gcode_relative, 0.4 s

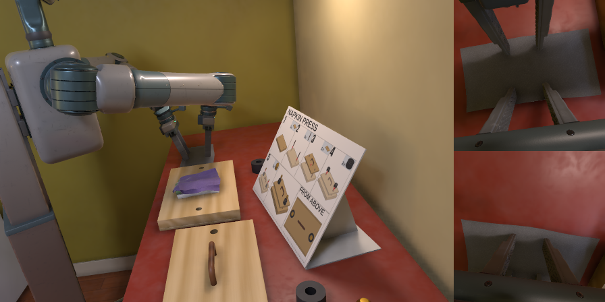R 577 152 23, -15 9 -98, -51 -86 0, 54. L 496 200 22, 25 -15 -96, -51 -86 0, 54. Base. Camera -61 -1123 565, 46 81 -36, 83 -54 -14

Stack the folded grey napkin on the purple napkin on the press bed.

T1 G91 G1 X-0.3 Y-0.1 Z-6.4
T2 G91 G1 X-0.4 Y-0.2 Z-4.2
